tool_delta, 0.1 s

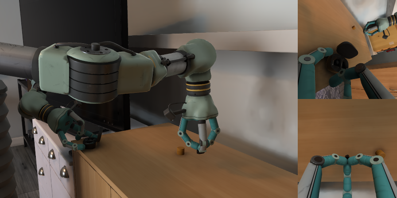R 132 282 710, 7 100 3, 1 -3 100, 3, tips 0 -9 132, 8 5 132, -8 5 132. L -188 294 869, 88 34 -34, 32 -94 -13, 65, tips 0 -28 101, 41 -23 147, -41 -23 147. Camera 1215, 0 20 98, 100 1 0

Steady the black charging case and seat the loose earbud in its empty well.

R531511495492484494497t500502499i497498498m503498498 L499499500500500500485t500501501i496501500m504501500
